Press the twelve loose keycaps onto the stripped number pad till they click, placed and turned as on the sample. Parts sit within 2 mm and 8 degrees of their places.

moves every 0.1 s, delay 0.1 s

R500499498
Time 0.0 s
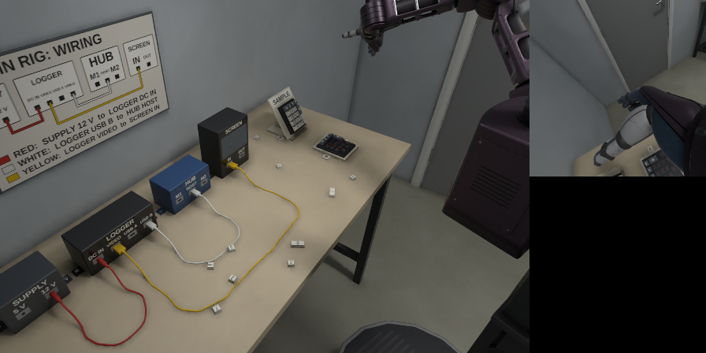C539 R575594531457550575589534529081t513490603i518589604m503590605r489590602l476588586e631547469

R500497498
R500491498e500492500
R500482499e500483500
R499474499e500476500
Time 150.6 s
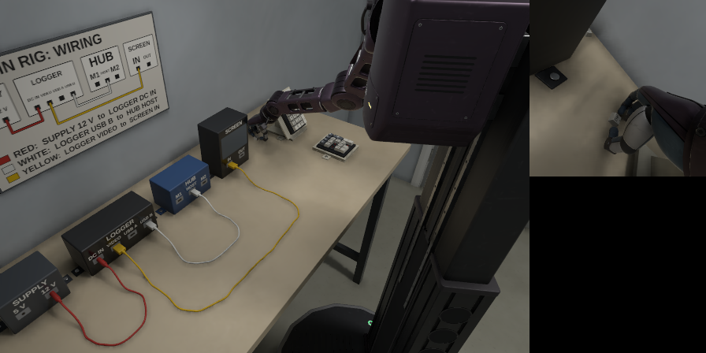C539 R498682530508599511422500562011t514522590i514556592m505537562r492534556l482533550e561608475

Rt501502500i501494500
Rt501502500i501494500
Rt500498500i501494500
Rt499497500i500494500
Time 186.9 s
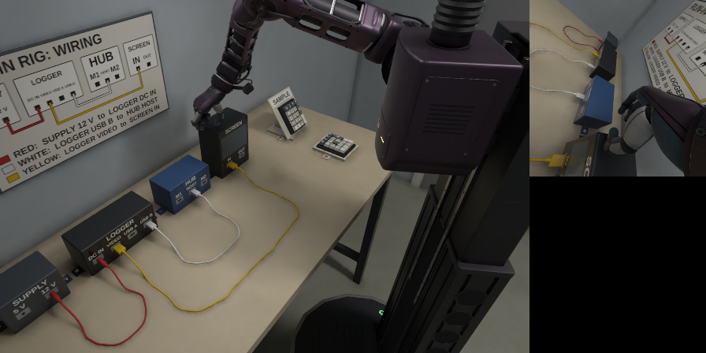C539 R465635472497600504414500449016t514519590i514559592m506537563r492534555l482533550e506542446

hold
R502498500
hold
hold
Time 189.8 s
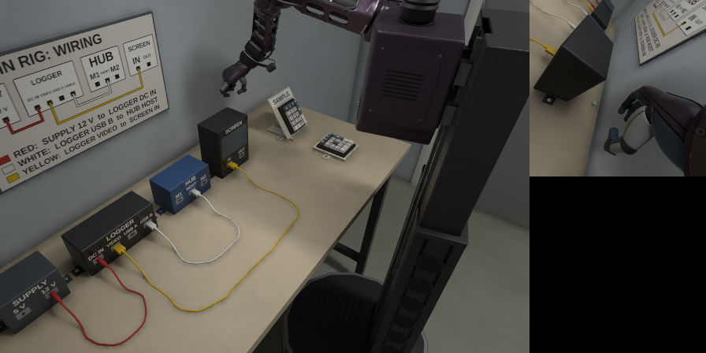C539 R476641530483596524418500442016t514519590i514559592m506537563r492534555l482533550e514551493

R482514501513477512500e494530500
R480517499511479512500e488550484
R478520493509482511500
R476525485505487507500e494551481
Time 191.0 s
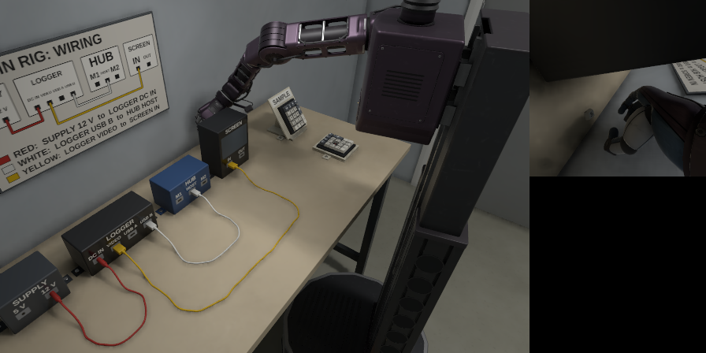C539 R452668519454584529447500416016t514519590i514559592m506537563r492534555l482533550e513585490

R499518496e507515509
R500511498
R500504499
hold
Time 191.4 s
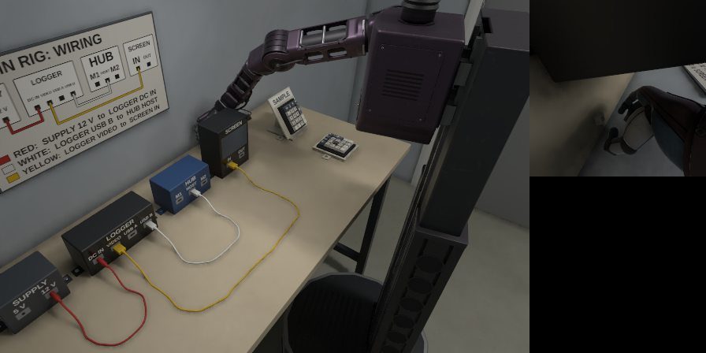C539 R452674518454584529446500416016t514519590i514559592m506537563r492534555l482533550e514589493

hold
hold
Re499503497
Re499508490
Re499513484
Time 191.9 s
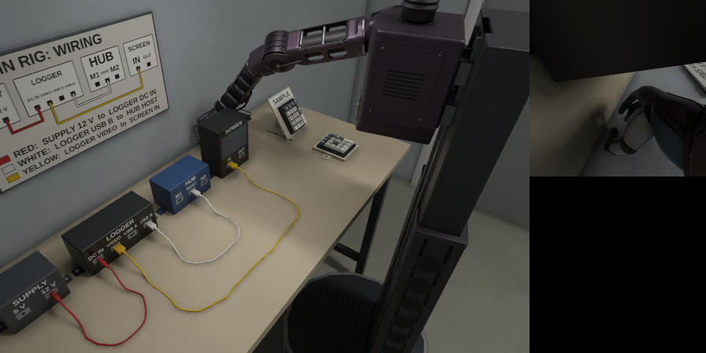C539 R452674518454584529446500416016t514519590i514559592m506537563r492534555l482533550e514589492

Re500516482
Re501518484
R501500499e503518485
Re505519487
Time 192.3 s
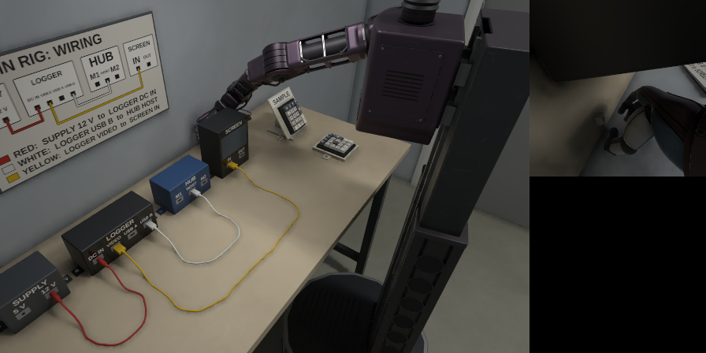C539 R452674518454584529446500416016t514519590i514559592m506537563r492534555l482533550e514594486

Re506520489
Re508520490
Re508520492
Re509520494
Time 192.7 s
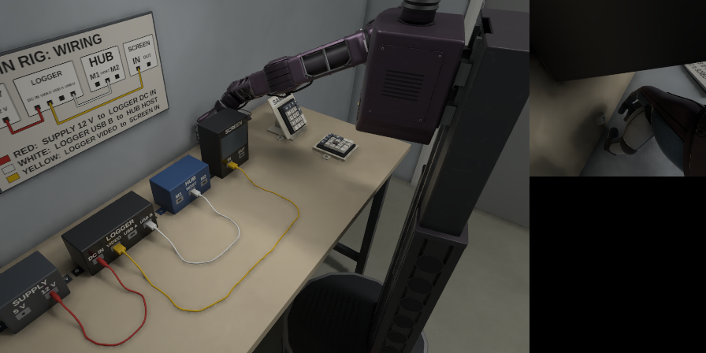C539 R452674518454584529446500416016t514519590i514559592m506537563r492534555l482533550e517602482

Re510521495
Re512520497
Re513520500
Re513519502
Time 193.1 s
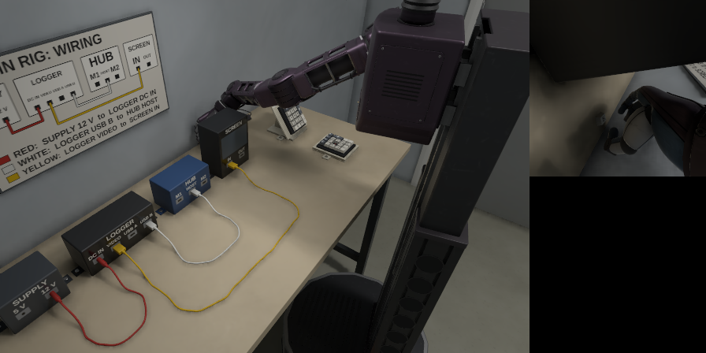C539 R452674518454584529446500416016t514519590i514559592m506537563r492534555l482533550e522611480

Re514519504
Re514518506
Re515517508
Re515516510
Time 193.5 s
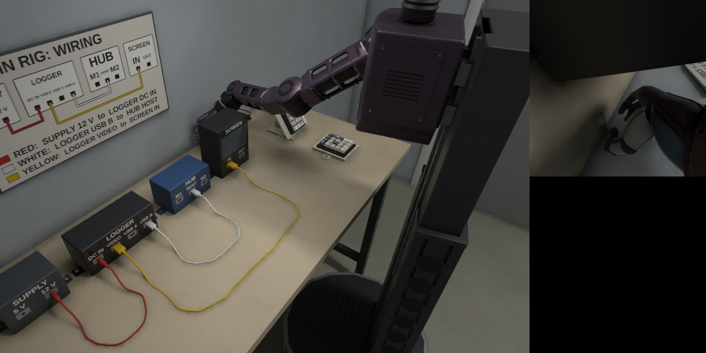C539 R452674518454584529446500416016t514519590i514559592m506537563r492534555l482533550e527618482

Re516514511
Re516513513
Re512509512
hold
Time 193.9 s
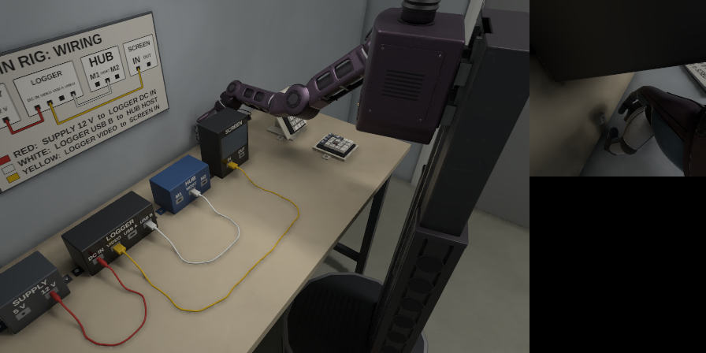C539 R452674518454584530446500416016t514519590i514559592m506537563r492534555l482533550e533623486

hold
hold
R499506498
R499513498e503500510
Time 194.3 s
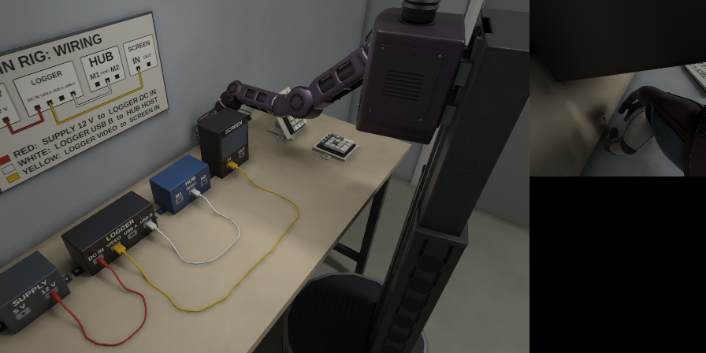C539 R452674518454584529446500416016t514519590i514559592m506537563r492534555l482533550e533623487

R499515499e503499513
R500513500e502498511
R500510499e500497508
R500509498e500498507
